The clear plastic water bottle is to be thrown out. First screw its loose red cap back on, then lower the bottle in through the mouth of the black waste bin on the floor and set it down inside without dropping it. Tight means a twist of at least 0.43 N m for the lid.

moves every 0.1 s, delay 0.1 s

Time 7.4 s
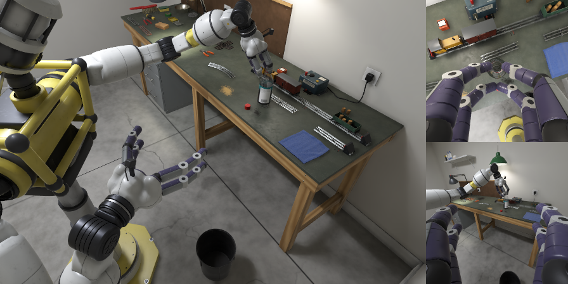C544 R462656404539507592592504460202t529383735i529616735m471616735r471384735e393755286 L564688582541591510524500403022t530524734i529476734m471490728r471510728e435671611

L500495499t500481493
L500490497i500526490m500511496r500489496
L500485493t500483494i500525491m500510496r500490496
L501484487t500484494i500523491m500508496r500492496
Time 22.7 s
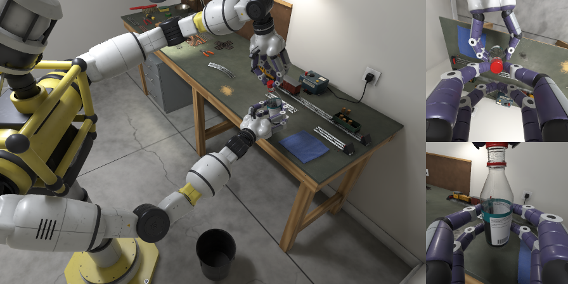C544 R575712528562498578576477439065t529455734i529546734m471547734r471454734e440725379 L568671533530595502431520570027t529525735i529472735m471490728r471510729e449637586

L501503501i498538484
L501505501i498538484
L501505501i498538484
L501505500i498538484
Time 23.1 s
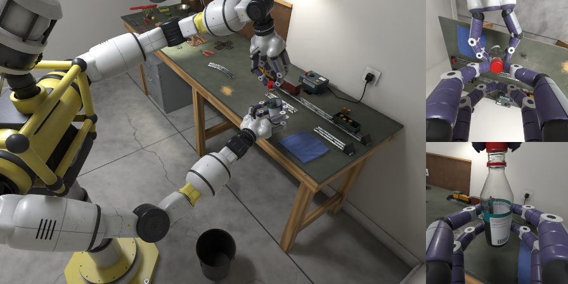C544 R575712528562499578576477439065t529455734i529546734m471547734r471454734e440725379 L568672534530595502431520570027t529525735i529472735m471490728r471510729e449638587

L501505500i498538484
L502505500i498538484
L502505500i498538484
L502505500i498538483
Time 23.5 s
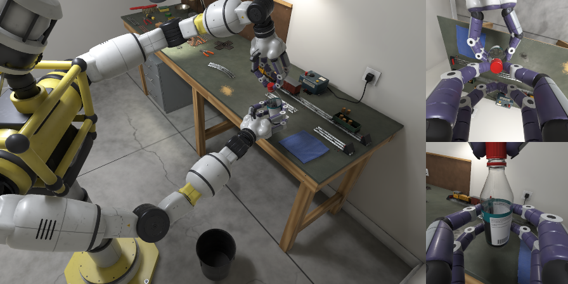C544 R575712528562499578576477439065t529455734i529546734m471547734r471454734e440725379 L569674534530595502431520570027t529525735i529472735m471490728r471510729e450639587

L501504500i497538483
R500499500500500500500 L500499500i497538483
L499499500i497538483
Li497538483
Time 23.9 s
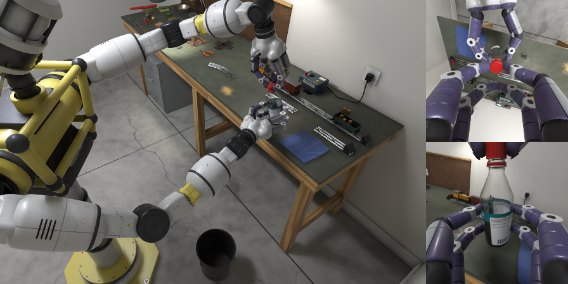C544 R575713528562499578576477439065t529455734i529546734m471547734r471454734e440725379 L569674534529596502431520570027t529525735i529472735m471490728r471510729e450638587

L500501500i497538483
Li497538483
R500500500 Li497538483
L500500500501502500500i497538483
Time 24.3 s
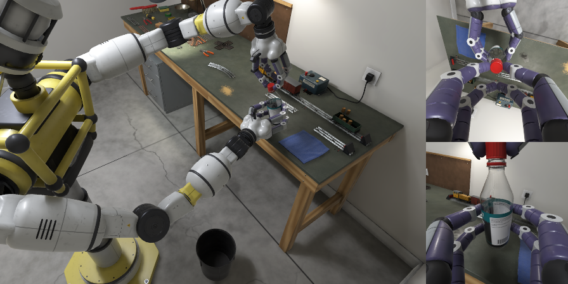C544 R575713528562499578576477439065t529455734i529546734m471547734r471454734e440725379 L569674534530595502431520570027t529525735i529472735m471490728r471510729e450639587

L502500498503510500500i497538483
L504500496506520500500i497538483
L505500493510532500500i497538483
L505499490513540500500i497538483
